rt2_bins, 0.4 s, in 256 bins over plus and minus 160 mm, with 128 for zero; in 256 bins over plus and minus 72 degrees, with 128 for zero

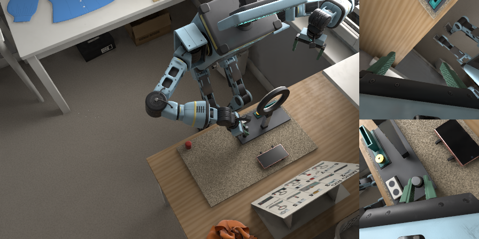R 475 -174 834, 21 54 -81, 94 -35 1, 23. L 342 239 1040, 0 0 -100, -86 -50 0, 110. Base. Camera 1033 -763 2267, -47 20 -86, 48 88 -5

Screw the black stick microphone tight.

0 127 128 128 128 129 82 254 128 128 128 128 128 128 0 128 128 128
